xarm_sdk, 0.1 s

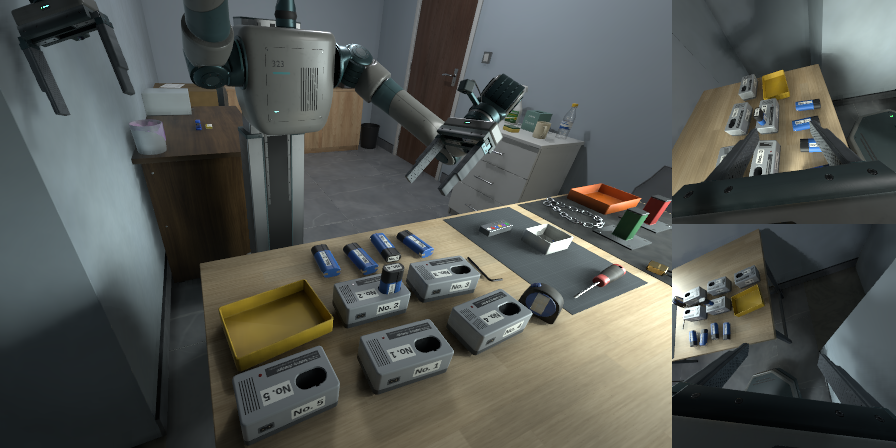R 299 -495 1130, 44 13 -89, -38 -87 -32, 128. L 637 92 999, 6 -75 -66, -99 4 -14, 94. Camera 1075 -406 1258, -73 45 -52, 49 87 6
right.set_servo_cartesian([299.0, -494.6, 1129.9, -160.4, -19.0, -30.6])
right.set_gripper_position(850)
left.set_servo_cartesian([637.4, 91.7, 999.4, -168.3, -47.5, -100.8])
left.set_gripper_position(624)

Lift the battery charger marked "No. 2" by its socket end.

right.set_servo_cartesian([299.0, -494.7, 1129.8, -160.3, -19.0, -30.6])
left.set_servo_cartesian([682.2, 50.7, 968.6, -172.3, -45.7, -99.9])
